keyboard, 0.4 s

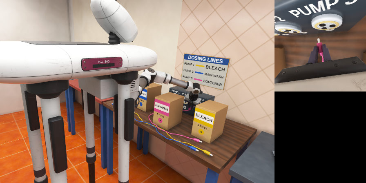R 459 527 1291, 9 88 47, 77 23 -59, 16. Base. Camera 624, 1 30 95, 100 -5 0

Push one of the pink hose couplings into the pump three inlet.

> d19 f25 s13 i5 e10 l2 x16
